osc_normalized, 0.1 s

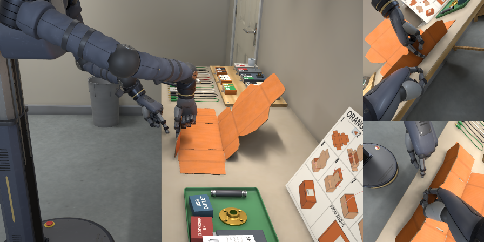R 536 -78 890, -4 -55 -84, 5 84 -55, 0, tips 33 79 94, 28 111 121, 5 40 63, -10 38 59, -22 38 54. L 428 64 841, 7 -3 -100, -93 36 -8, 0, tips 32 -78 95, 28 -114 120, 6 -40 64, -10 -37 59, -22 -37 55. Base. Camera 524 -1392 1505, 1 92 -40, 100 0 3

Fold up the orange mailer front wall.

[-0.001, -0.002, 0.005, 0.000, 0.000, 0.000, 1.00, 0.000, 0.000, 0.000, 0.004, -0.006, 0.000, 0.000, 0.000, 0.000, 0.000, 0.000, 0.000, 0.000, 0.000, 0.000, 0.000, 0.000, 0.000, 0.000, 0.000, 0.000, 1.00, 0.000, 0.000, 0.000, -0.004, 0.018, 0.005, 0.000, 0.000, 0.000, 0.000, 0.000, 0.000, 0.000, 0.000, 0.000, 0.000, 0.000, 0.000]
